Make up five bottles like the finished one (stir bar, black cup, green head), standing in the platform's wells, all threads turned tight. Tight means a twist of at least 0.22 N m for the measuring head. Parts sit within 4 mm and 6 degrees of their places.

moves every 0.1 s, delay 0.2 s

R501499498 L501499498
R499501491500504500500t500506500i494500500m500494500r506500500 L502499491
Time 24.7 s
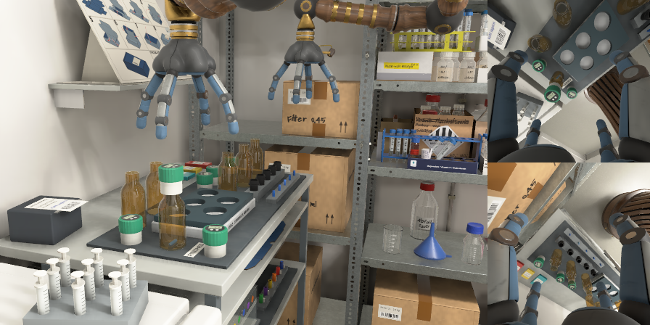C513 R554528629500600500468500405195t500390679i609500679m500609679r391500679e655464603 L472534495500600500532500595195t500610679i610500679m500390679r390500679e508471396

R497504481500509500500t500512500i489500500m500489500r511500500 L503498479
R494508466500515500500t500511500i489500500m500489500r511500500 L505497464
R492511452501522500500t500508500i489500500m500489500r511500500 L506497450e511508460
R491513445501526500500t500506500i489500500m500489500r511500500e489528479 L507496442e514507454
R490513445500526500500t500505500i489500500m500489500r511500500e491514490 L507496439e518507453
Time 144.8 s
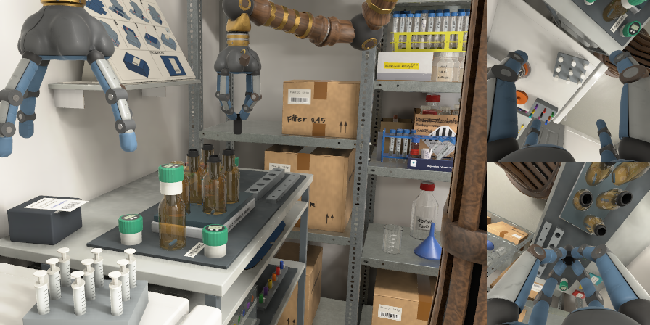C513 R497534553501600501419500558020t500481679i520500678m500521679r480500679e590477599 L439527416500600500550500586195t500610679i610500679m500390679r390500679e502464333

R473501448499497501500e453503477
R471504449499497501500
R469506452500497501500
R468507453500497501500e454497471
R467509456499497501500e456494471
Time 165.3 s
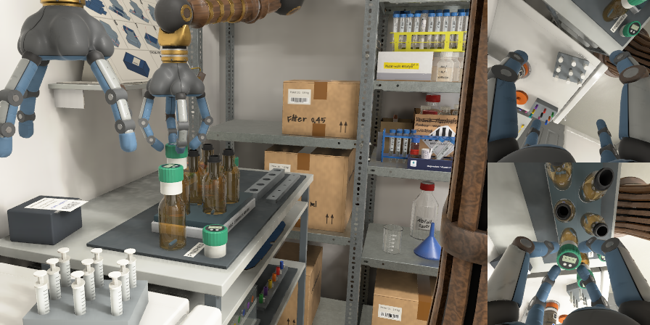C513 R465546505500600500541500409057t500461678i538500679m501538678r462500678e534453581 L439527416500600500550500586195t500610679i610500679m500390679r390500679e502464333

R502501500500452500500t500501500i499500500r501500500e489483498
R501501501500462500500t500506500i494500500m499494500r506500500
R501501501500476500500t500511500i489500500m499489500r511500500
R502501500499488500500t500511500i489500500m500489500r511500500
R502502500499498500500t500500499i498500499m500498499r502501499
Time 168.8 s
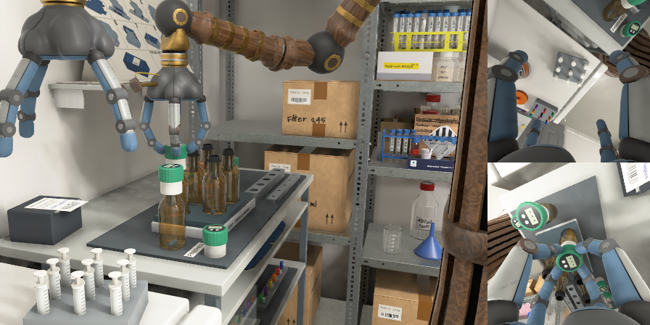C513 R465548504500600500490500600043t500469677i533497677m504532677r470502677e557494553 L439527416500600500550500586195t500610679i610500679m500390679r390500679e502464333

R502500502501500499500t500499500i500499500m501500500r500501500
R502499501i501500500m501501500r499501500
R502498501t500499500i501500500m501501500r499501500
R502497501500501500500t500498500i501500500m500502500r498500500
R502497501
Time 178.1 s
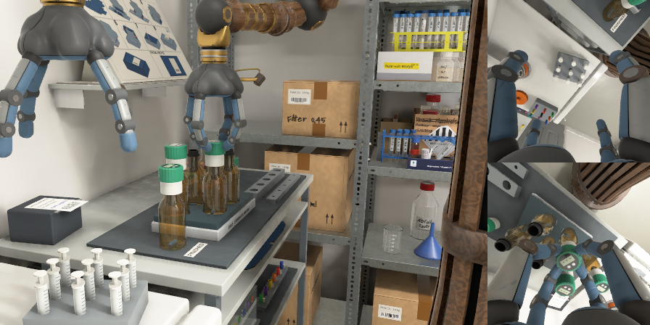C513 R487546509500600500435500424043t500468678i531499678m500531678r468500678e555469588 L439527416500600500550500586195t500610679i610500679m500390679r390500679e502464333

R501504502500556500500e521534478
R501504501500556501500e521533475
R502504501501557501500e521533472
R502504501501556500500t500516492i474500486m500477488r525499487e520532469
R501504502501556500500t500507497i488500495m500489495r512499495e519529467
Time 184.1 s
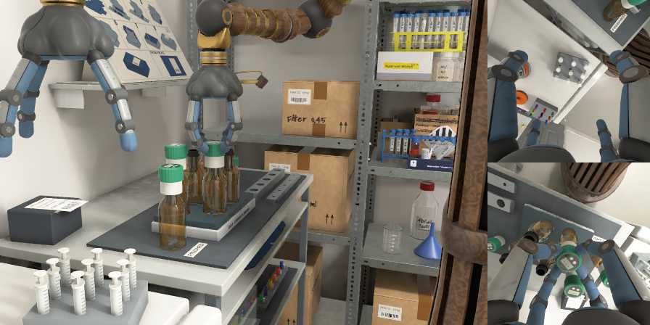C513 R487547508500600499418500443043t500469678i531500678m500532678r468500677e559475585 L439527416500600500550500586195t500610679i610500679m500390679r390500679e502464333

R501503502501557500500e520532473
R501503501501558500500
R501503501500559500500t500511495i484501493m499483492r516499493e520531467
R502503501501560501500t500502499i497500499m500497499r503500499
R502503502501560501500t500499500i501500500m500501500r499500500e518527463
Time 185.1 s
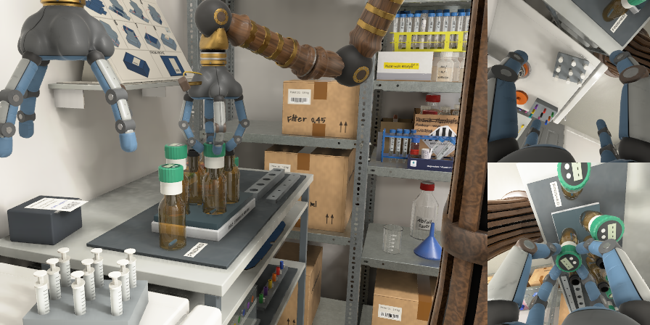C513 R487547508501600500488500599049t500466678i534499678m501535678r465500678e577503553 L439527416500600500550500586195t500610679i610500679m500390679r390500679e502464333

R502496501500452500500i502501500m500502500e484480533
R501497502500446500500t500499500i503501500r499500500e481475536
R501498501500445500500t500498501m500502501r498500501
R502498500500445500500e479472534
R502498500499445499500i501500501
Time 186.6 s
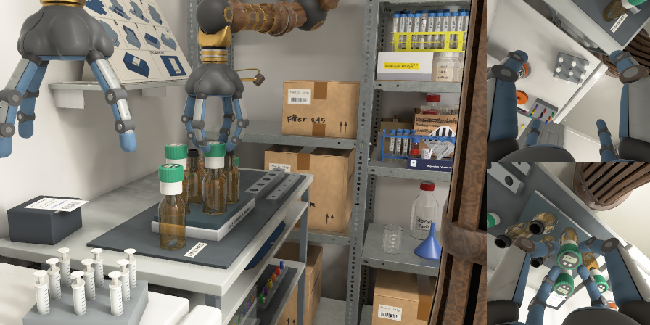C513 R487546509500600500475500403057t500462679i538500679m501538679r461500679e548459591 L439527416500600500550500586195t500610679i610500679m500390679r390500679e502464333

R501499500499448499500
R502500501500448499500e482471502
R502500501500449500500
R501501501499451500500t500502500i498500500m499497500r501500501
R502501500499462500500t500508500i492500500m499492500r507500501e488480498
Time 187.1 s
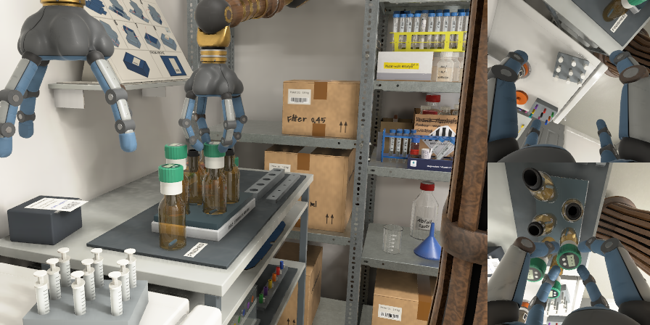C513 R487546509500600500567500426057t500462679i538500679m501538679r461500679e539443593 L439527416500600500550500586195t500610679i610500679m500390679r390500679e502464333

R502500501500476500500t500513500i487500500m500487500r512500500
R502501501500488500500t500506499i494500499m500494499r507500499
R501503500500498500500t500506496i491500495m501488494r511500495
R502505500500518500500t500513491i480500488m501477487r521500488
R502505501500539500500t500519489i473500484m500470483r528500484
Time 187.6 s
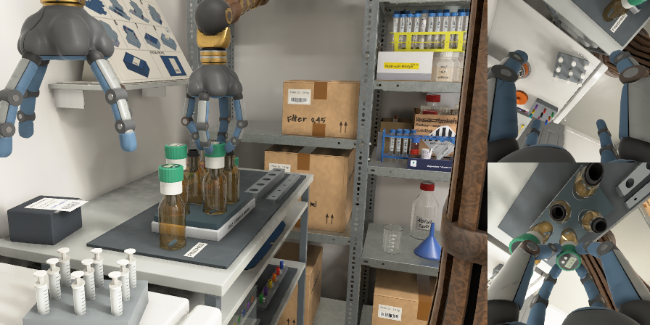C513 R487547509500600500595500469046t500468680i532500680m500533681r466500680e535437592 L439527416500600500550500586195t500610679i610500679m500390679r390500679e502464333

R501504501500549501500
R501504501500552501500i474501486m499472485r526500486
R501503501500553500500e516530497
R501503501500553500500
R501503500500553500500
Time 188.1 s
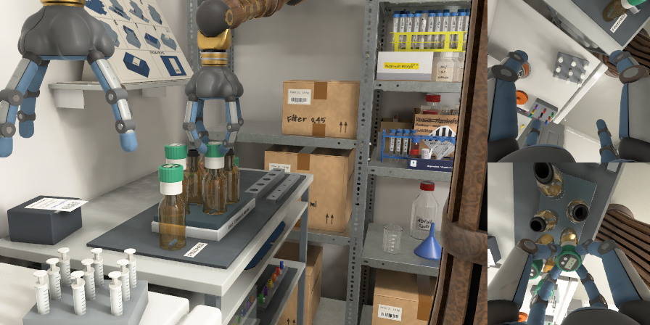C513 R487547509500600499548499412044t500468678i531499678m500532678r468500678e543451593 L439527416500600500550500586195t500610679i610500679m500390679r390500679e502464333

R501503501500555500500e518532491
R501504501501555500500
R502505501501555500500
R502506501500555500500
R501508501500556500500e521535482
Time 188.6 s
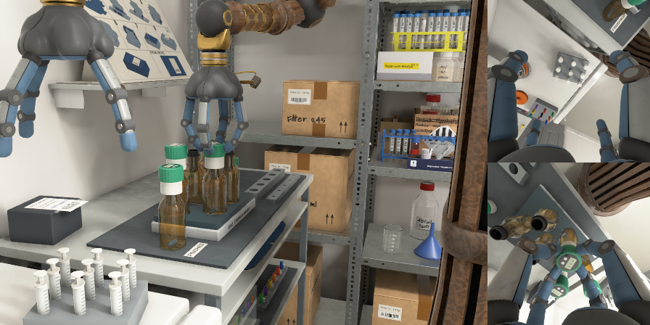C513 R487548508500600500461500408043t500468678i531500678m500532678r468500678e551464590 L439527416500600500550500586195t500610679i610500679m500390679r390500679e502464333

R501508502501556500500e520533479
R501509502501555500500e521534476
R501509501501555500500e522534473
R502509502501556500500e522533470
R502509502501556500500e522531468
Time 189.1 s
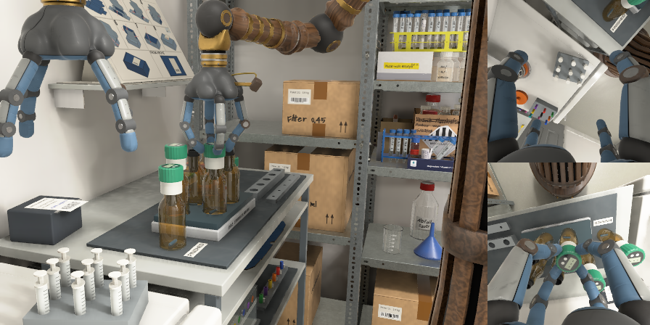C513 R487548508500600500400500496043t500468678i531499677m500531678r468500678e565485577 L440527416500600500550500586195t500610679i610500679m500390679r390500679e502464333

R502509502501555500500e520530466
R502509502501555500500e519528464
R502508501501556500500e518525463
R503508501501551500500e515520466
R503508501501540500500e511515473
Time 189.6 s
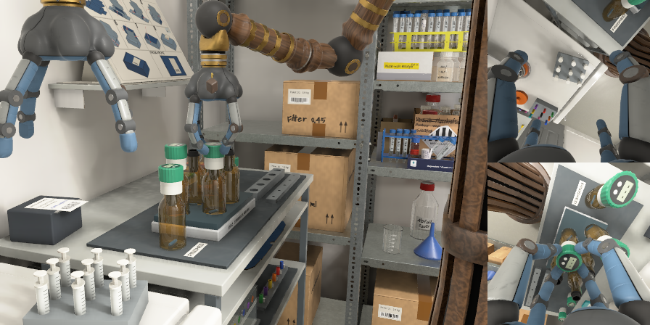C513 R487548508500600499443500582043t500468678i532497677m504531678r469502677e575500560 L439527416500600500550500586195t500610679i610500679m500390679r390500679e502464333

R502509501501526499500
R502509501501513499500
hold
hold
R502505502500501499500t500514494i479503491m497479490r519498491
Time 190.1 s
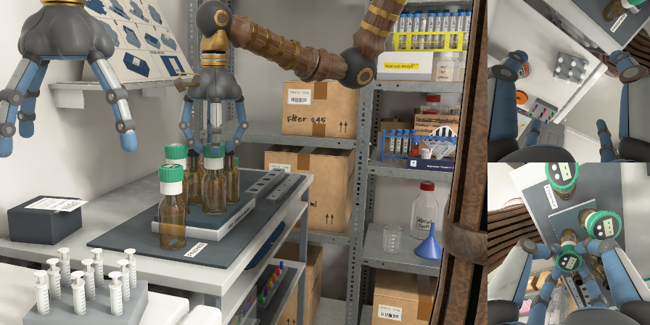C513 R487548508499600500489500599043t500468678i532497677m505531678r469503677e578504553 L439527416500600500550500586195t500610679i610500679m500390679r390500679e502464333

R502502502500499499500t500505498i492501497m499492497r507499497
R502500502t500499500i500499500m501500500r500501500
R503499501t500499500i501499500m501501500r499501500
R503498501t500499500i501500500m500501500r499501500
R503497501t500498500i501500500m500502500r498500500
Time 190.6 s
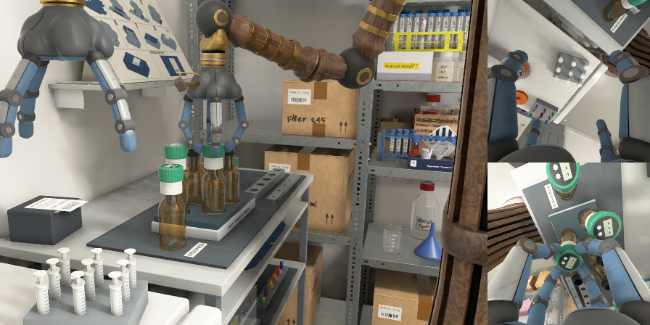C513 R486548509500600500486500599046t500467678i534497678m504532678r468502677e578504553 L439527416500600500550500586195t500610679i610500679m500390679r390500679e502464333

Rt500498499i501500499
Ri501500499
Rt500500499
Rt500501500
hold
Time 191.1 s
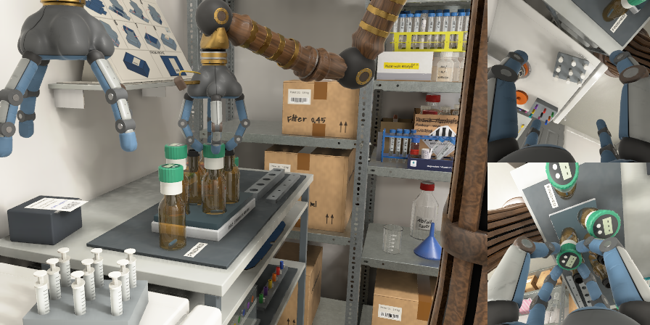C513 R487547509500600500488500599051t500464677i537496677m505535678r466503678e578503553 L439527416500600500550500586195t500610679i610500679m500390679r390500679e502464333

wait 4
R502490501t500497501i502501501m499504500r496499500
R502480504500499500500t500496501i503502501m497505500r495498501
R503479515500495500500t500496501i503503501r495498501e493490519
R504483528500490500500m497503501e496483536
R505485544500484500500t500498500i502501500e502480543
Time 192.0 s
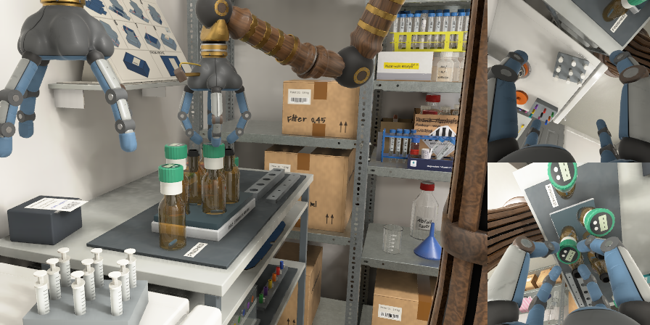C513 R487541511500600500485500599058t500461678i539498678m502539678r462501678e576502556 L439527416500600500550500586195t500610679i610500679m500390679r390500679e502464333

R505487556500479500500i501501500r499499500e508480543
R505490561500474500500t500499500e511479543
R505494561500471499500e512477544
R504500560500469499500r499500500e512474543
R502505561500467499500e513471541
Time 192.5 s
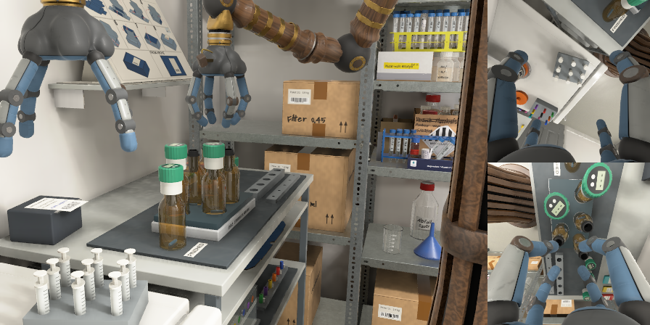C513 R489535540500600500445499584062t500459678i540500678m500541679r460500679e582491580 L439527416500600500550500586195t500610679i610500679m500390679r390500679e502464333

R502509561500465500500e514471538
R502511560500465500500e513471534
R503514559500468500500e512474529
R503516559500472500500e510476523
R504518558500476500500e509480518
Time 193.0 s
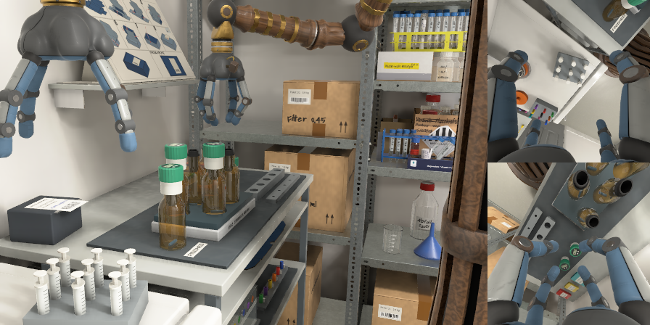C513 R489540570500600500408500540062t500459678i540500678m500541679r459500679e589478597 L439527416500600500550500586195t500610679i610500679m500390679r390500679e502464333

R504519557500480501500e508489510
R505522555500484501500e506496505
R505524555500488500500e502495505
R506526555501492500500e498494505
R506527554501495501500e496495503
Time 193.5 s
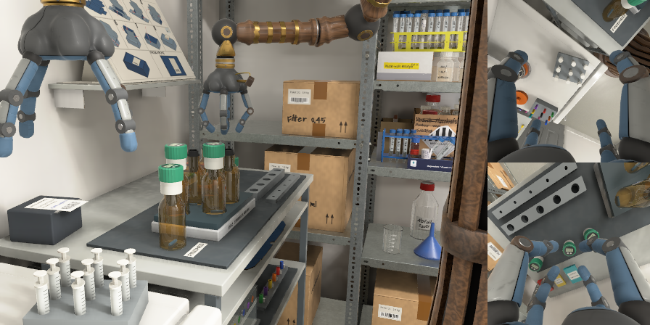C513 R491553604501600499400501499062t500459678i540500678m500541679r459500679e594469606 L439527416500600500550500586195t500610679i610500679m500390679r390500679e502464333

R506527552501496501500e492496501
R506527552501497501500e487496500
R506527551501497501500
R506525548501497501500
R504519535501497500500
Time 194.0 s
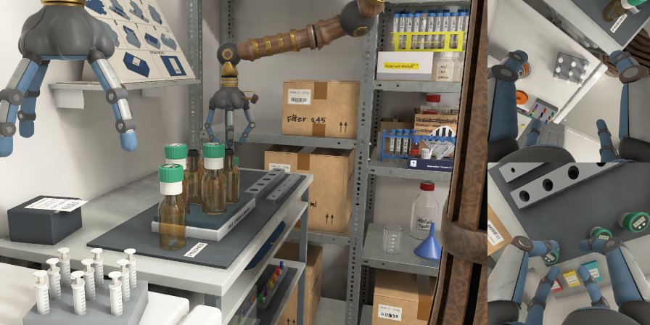C513 R493568634500600499400500491062t500459678i540500678m500541679r459500679e590467607 L439527416500600500550500586195t500610679i610500679m500390679r390500679e502464333

R503512523
R502505511
R501501503
hold
hold
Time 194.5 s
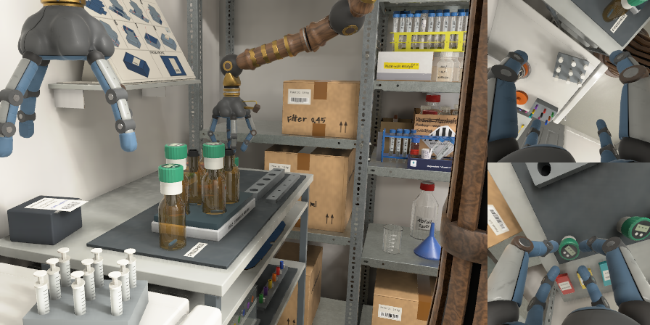C513 R494574646500600499401500488062t500459678i540500678m500541679r459500679e583466606 L439527416500600500550500586195t500610679i610500679m500390679r390500679e502464333

hold
hold
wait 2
R501499498
hold
hold
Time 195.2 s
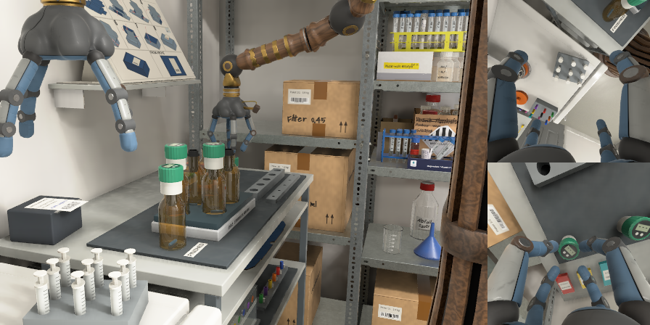C513 R494574645500600500401500488062t500459678i540500678m500541679r459500679e584466606 L439527416500600500550500586195t500610679i610500679m500390679r390500679e502464333

hold
R501509500
R501519499t500502500i498500500m500496499r502500500
R501522498t500507500i493500500m500491499r508500500
R502519499t500511500i489500500m500487499r511500500
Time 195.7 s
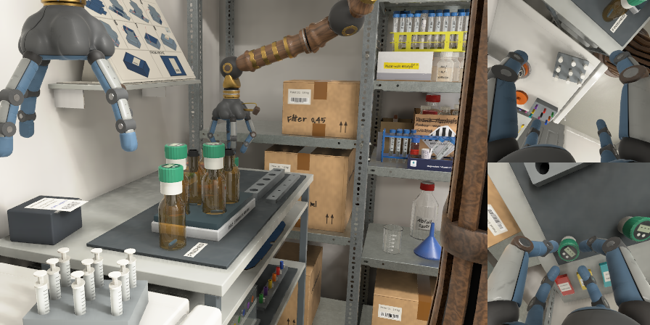C513 R494577645500600500401500488062t500459678i540500678m500541679r459500679e583467605 L439527416500600500550500586195t500610679i610500679m500390679r390500679e502464333

R502511499t500511500i489500500m500488500r512500500
Rt500503500i499500500m499500500r501500500
Rt500506496i491500495m499490494r511500494
Rt500514492i480500489m499479488r522500488
R501500500t500518489i474500485m499472484r528500484
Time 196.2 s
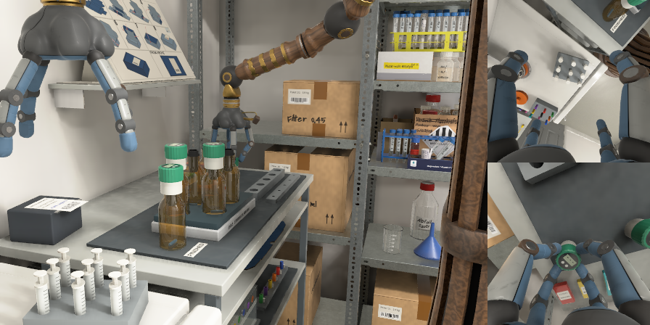C513 R494584645500600500401500488047t500467680i533500679m501533680r466500680e579469602 L439527416500600500550500586195t500610679i610500679m500390679r390500679e502464333

Rt500518491i476500487m499473486
Rt500517491r527500486
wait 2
R502498500
hold
R501498500
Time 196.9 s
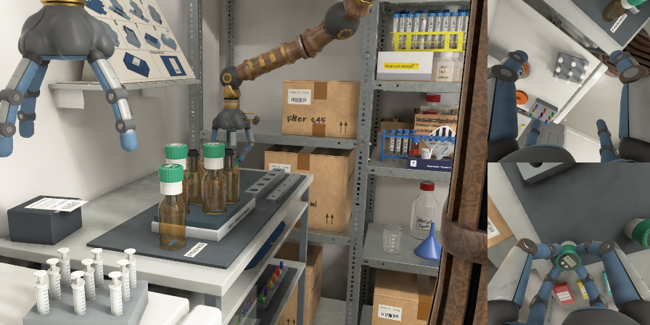C513 R494584645500600500401500488044t500468678i531500677m500531678r467500678e579469602 L439527416500600500550500586195t500610679i610500679m500390679r390500679e502464333

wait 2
R501492496500496501500e503495505
R501484491500490501500
R502477480500479500500
R501475468500467500500
R500470460500457500500e517490512
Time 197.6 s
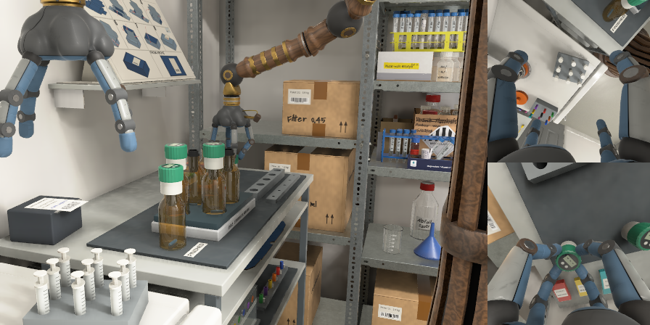C513 R494580642500600500403500477044t500468678i531500677m500531678r467500678e585467605 L439527416500600500550500586195t500610679i610500679m500390679r390500679e502464333

R500467455500452499500e513484514
R500467452499450499500e509482514
R500468451499450499500e504480513
R500468451499450500500e499478513
R500469450499450499500e494477512
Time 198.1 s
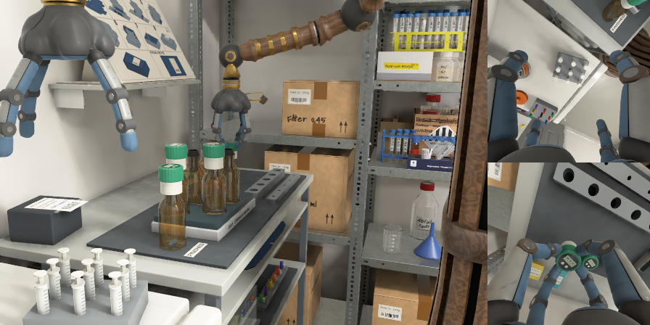C513 R494563619500600501452501412044t500468678i531500677m500531678r467500678e594459612 L439527416500600500550500586195t500610679i610500679m500390679r390500679e502464333

R500471449499451499500e490477511
R500472449499452499500e486477509
R500473448499453499500e482476507
R500474447499453499500e480476506
R501477447499453500500e475478503
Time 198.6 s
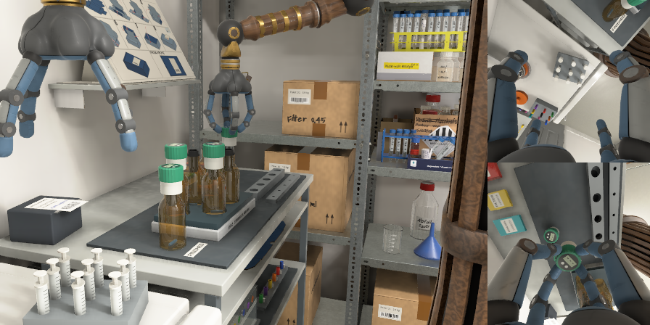C513 R494547592500600501541501409044t500468678i531500677m500531678r467500678e590447618 L439527416500600500550500586195t500610679i610500679m500390679r390500679e502464333

R501479446499453499500e472479501
R501483445499452499500e468481498
R501487444499452500500e464483494
R502492443499452500500
R502496443499452499500r527501486
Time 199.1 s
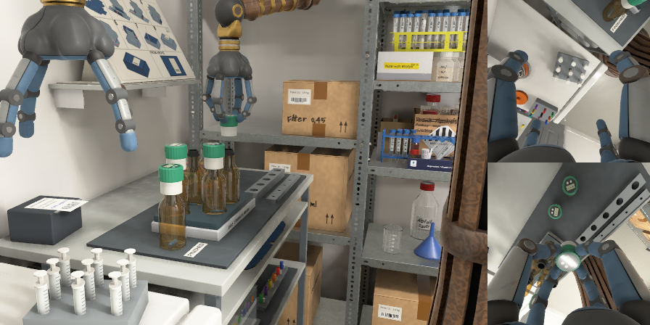C513 R494537563500600501597500477044t500468678i531500677m500531678r467500678e575435618 L439527416500600500550500586195t500610679i610500679m500390679r390500679e502464333

R502501446499454499500
R502504451499459500500
R503505464499469500500
R503504477499480500500
R502501489499490501500i477499489m499473486
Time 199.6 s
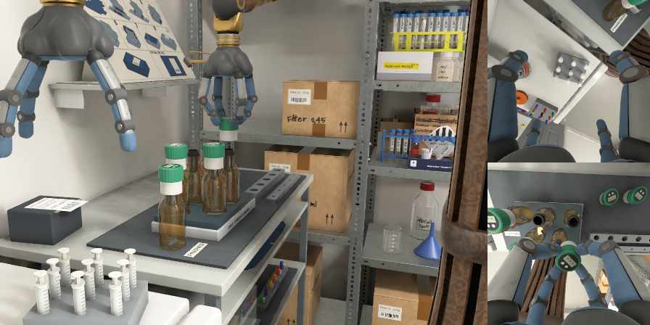C513 R494537534501600500582499557044t500468678i531500677m500531678r467500678e554431610 L439527416500600500550500586195t500610679i610500679m500390679r390500679e502463333

R502500497
R502500500500500500500
R502500500500500500500
hold
R501499500
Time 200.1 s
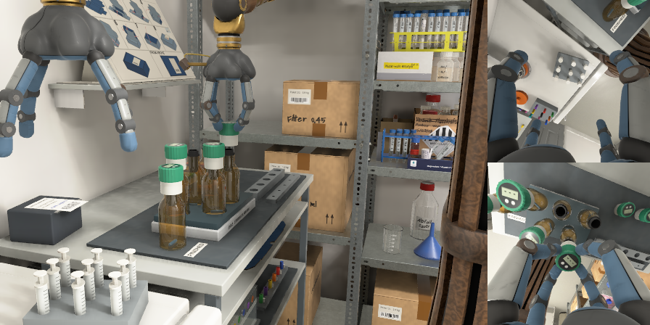C513 R495538530500600500573499568044t500468678i531500677m500531678r467500678e552431608 L439527416500600500550500586195t500610679i610500679m500390679r390500679e502464333

hold
hold
hold
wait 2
R502500501
hold
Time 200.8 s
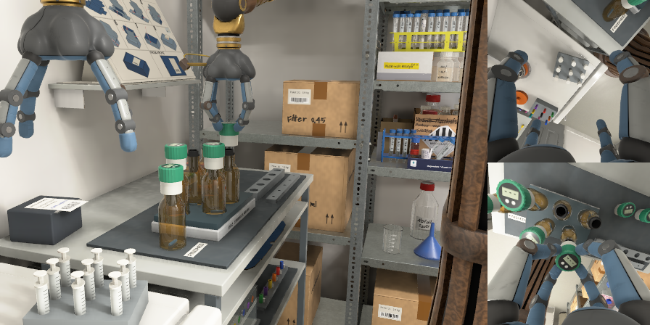C513 R495538529500600500573500568044t500468678i531500677m500531678r467500678e552431608 L439527416500600500550500586195t500610679i610500679m500390679r390500679e502463333

hold
hold
R501508501
R501516501
R502518500
R502515501500504500500
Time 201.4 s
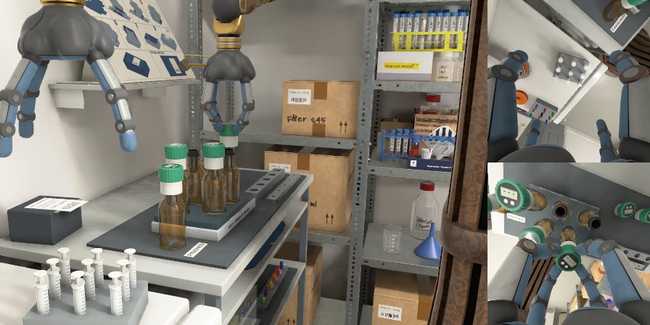C513 R495541530500600500573500568044t500468678i531500677m500531678r467500678e552433608 L439527416500600500550500586195t500610679i610500679m500390679r390500679e502464333

R502510501500522500500
R502505501500541500500
R502504500500551500500
R502504501500553500500
R502504501500553500500
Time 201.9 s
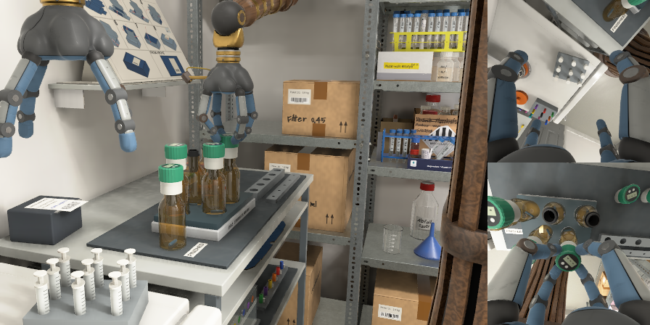C513 R495546530501600500591500541044t500468677i531500677m501532678r467500678e556441607 L439527416500600500550500586195t500610679i610500679m500390679r390500679e502463333

R502504500500553500500
R502504500500553500500
R502504500501554500500
R501504501501555500500
R501504501500555500500
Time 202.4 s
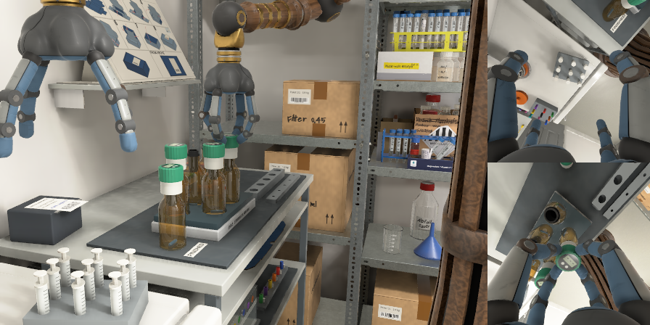C513 R495546530500600499578500438044t500468677i531500677m501532678r467500678e569462602 L439527416500600500550500586195t500610679i610500679m500390679r390500679e502464333

R502504501500555500500
R502504501500557500500
R501504501501558500500
R501504501501558500500
R501504501501558500500e517534466
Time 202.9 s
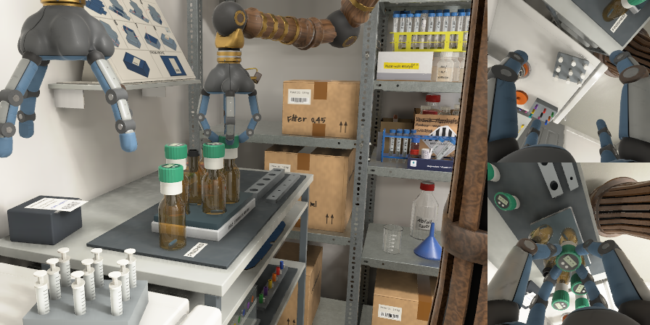C513 R495546530500600499496499400044t500468677i531500677m501532678r468500678e578478593 L439527416500600500550500586195t500610679i610500679m500390679r390500679e502464333

R501504501501558500500i477500489m497473485r527501486e515532463
R501504501501558500500e515532459
R502504501501558500500e514530455
R502504501501558500500e512527453
R502504501501558500500e510524453
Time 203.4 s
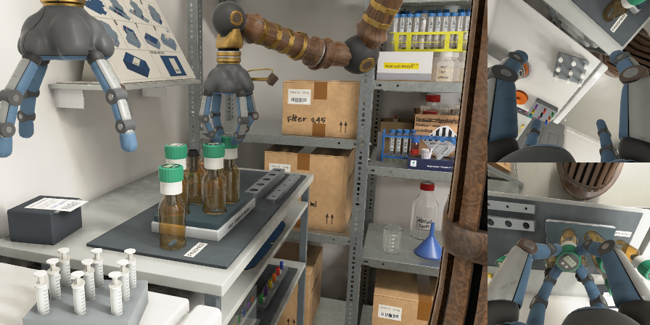C513 R495546529500600500405500468044t500468677i531500677m501531677r468500678e588499569 L439527416500600500550500586195t500610679i610500679m500390679r390500679e502464333

R502504502501558500500e507521453
R502504502501558500500e505517456
R502504501501558500500t500511495i485500493m498482491r518501491e503512461
R502504501501557500500t500503499i496500499m500496499r505500499e502508467
R502504501501555500500t500499500i501500500m500501500r499500500e501506474
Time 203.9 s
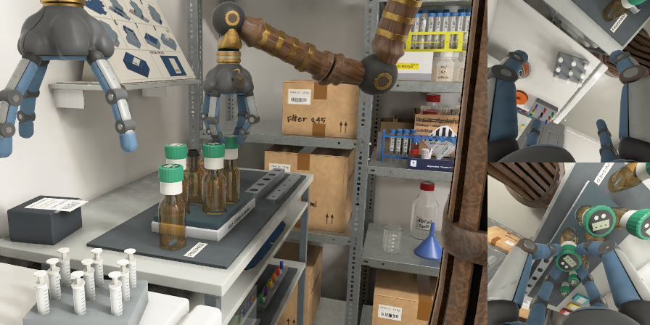C513 R495546529500600499428501569044t500468677i531500677m501531677r468500678e592509545 L439527416500600500550500586195t500610679i610500679m500390679r390500679e502464333

R502503501501550500500t500499500i501500500m500501500r499500500e500504482
R502502501501546500500t500498500i501500500m499501500r498500500e499501494
R501499502501535500500t500498500i501500500m499501500r498500500e498498507
R501497501500517501500m499501500e497496516
R502496501500491501500e497495523
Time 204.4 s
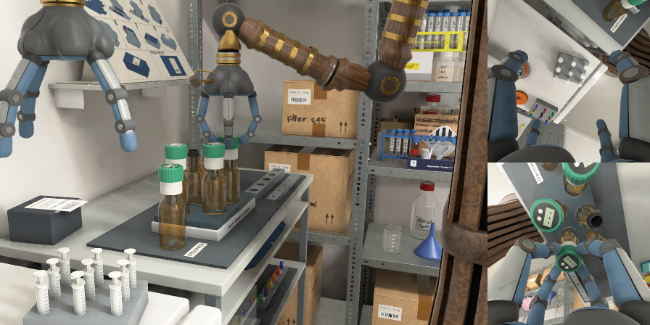C513 R495547530501600500513500599049t500465678i534499678m501534678r465500678e592511538 L439527416500600500550500586195t500610679i610500679m500390679r390500679e502464333

R503496500500464500500e496492530
R502496500500448500500i502500500m500501500r499500500e494488538
R501497501499443500500e493484543
R502498502499443499500m500501500
R502498501499443499500t500499500i502500500m500502500r499500500e489478547
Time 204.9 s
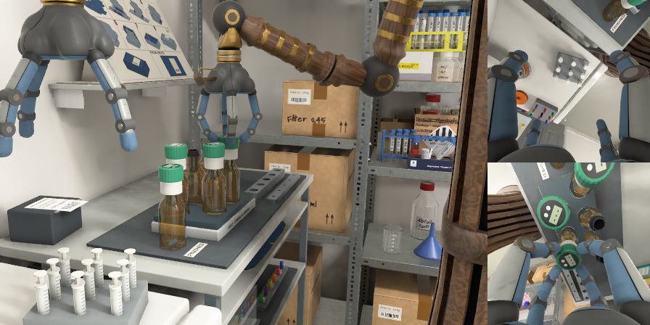C513 R495545529500600501465499594051t500464678i535500678m500535678r464500678e591506555 L439527416500600500550500586195t500610679i610500679m500390679r390500679e502464333

R501499500499443500500t500498501m500503501
R501499501499444500500i502500501r499500501e486471545
R501499500499444500500
R501499500499443500500t500499500r499500500
R501499500499443500500e481465537
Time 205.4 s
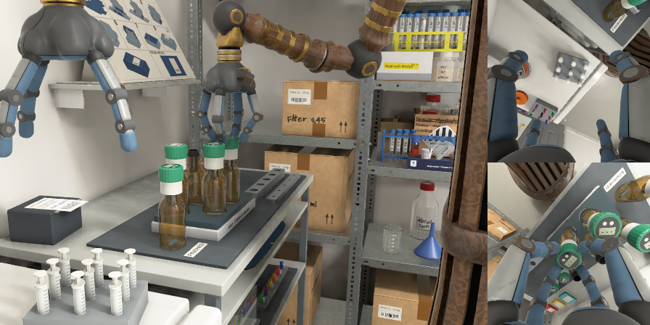C513 R495545530500600501401500513056t500462679i538500679m500538679r462500679e585492579 L439527416500600500550500586195t500610679i610500679m500390679r390500679e502464333

R501498501499444500500
R501498501499444500500
R501499500499444500500
R501499500500444500500
R501499500500445500500
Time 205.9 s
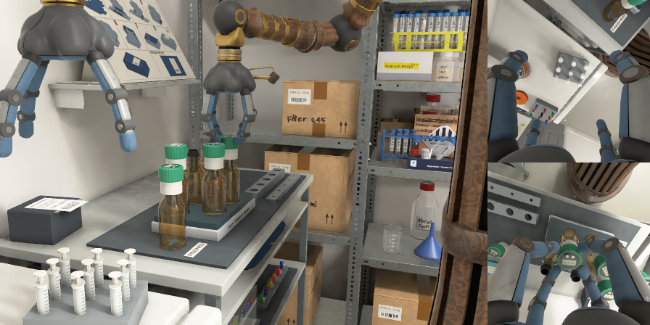C513 R495545530500600500433500425057t500461679i539500679m500538679r462500678e577477594 L439527416500600500550500586195t500610679i610500679m500390679r390500679e502464333

R501499500499446500500e478463517
R502499501499447500500
R502499501500447500500
R502499500500447500500
R501500500500448500500
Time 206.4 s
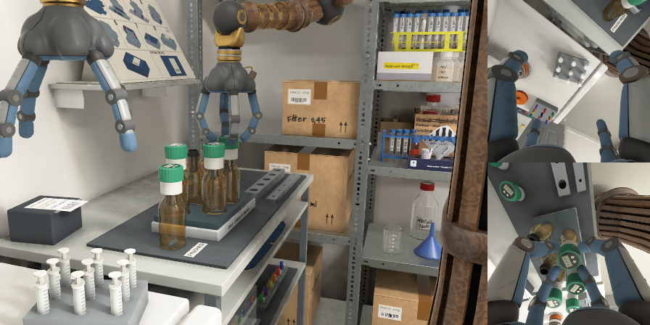C513 R495545530500600500541500409057t500461679i539500679m500538679r462500678e564453605 L439527416500600500550500586195t500610679i610500679m500390679r390500679e502464333

R501501500499449500500
R501501500499451499500t500502500i497500500m500498500r501500500
R502501501500462500500t500507500i492500500m500492500r507500500
R502500501500477500500t500511500i488500500m500488500r511500500
R502501500500489500500t500511500i489500500m500489500r511500500
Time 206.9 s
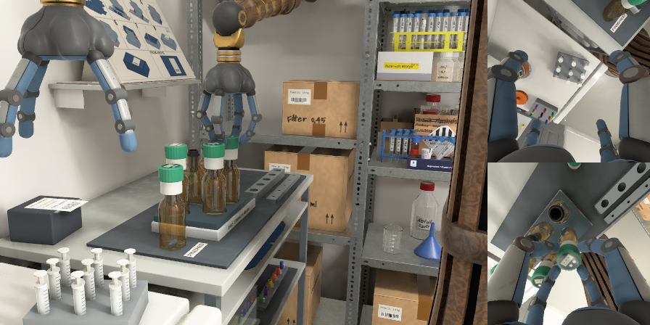C513 R495546530501600500596499473056t500462679i538500679m500538679r462500678e555441607 L439527416500600500550500586195t500610679i610500679m500390679r390500679e502464333

R502503500t500502499i496500498m500495498r503500499
Rt500509494i485500491m500484491r514500492
Rt500517490i475500485m500473485r525500486
Rt500520489i471500483m500470483r529500484
Ri472500485m500471484
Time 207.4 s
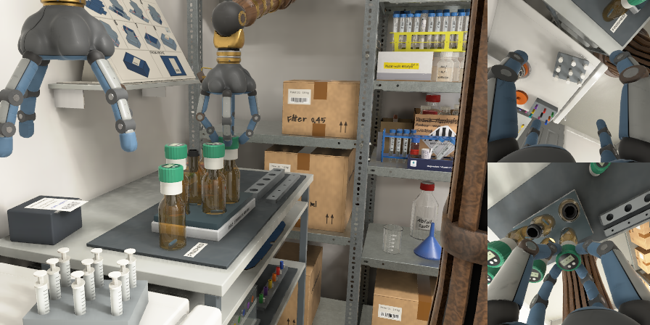C513 R495546530500600500600500495045t500467679i531500679m500532679r467500679e553438607 L439527416500600500550500586195t500610679i610500679m500390679r390500679e502464333

R502501501500503500500
R502502501500521500500
R502503500500542500500
R502504500500552500500
R502504501500554501500e518532494
